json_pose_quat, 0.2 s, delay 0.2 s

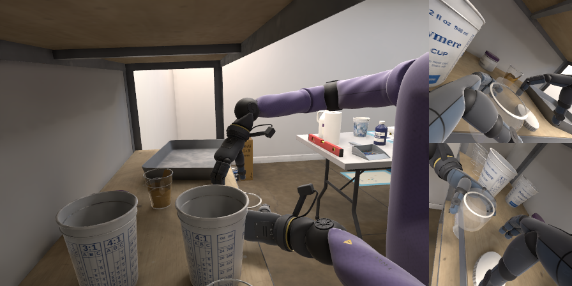R 437 -422 68, 0 -2 -100, 72 70 -1, 83, tips 17 -11 104, 26 92 106, 7 92 106. L 420 -315 42, 7 -97 -24, -100 -7 0, 80, tips 17 10 104, 26 -86 107, 7 -86 107. Camera 509 213 339, -5 -97 -25, -100 6 -4
{"right": {"position": [0.437, -0.422, 0.068], "rotation": [0.003, 0.390, 0.921, -0.008], "gripper": 0.083, "thumb": [0.017, -0.011, 0.104], "index": [0.026, 0.092, 0.106], "middle": [0.007, 0.092, 0.106]}, "left": {"position": [0.420, -0.315, 0.042], "rotation": [0.418, 0.576, -0.538, 0.451], "gripper": 0.080, "thumb": [0.017, 0.010, 0.104], "index": [0.026, -0.086, 0.107], "middle": [0.007, -0.086, 0.107]}}

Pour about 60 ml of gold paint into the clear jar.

{"right": {"position": [0.430, -0.380, 0.101], "rotation": [0.003, 0.526, 0.850, -0.003], "thumb": [0.017, -0.012, 0.104], "middle": [0.007, 0.091, 0.106]}, "left": {"position": [0.420, -0.315, 0.041], "rotation": [0.419, 0.577, -0.538, 0.450], "gripper": 0.066, "thumb": [0.016, -0.017, 0.108], "index": [0.026, -0.059, 0.106], "middle": [0.007, -0.070, 0.107]}}
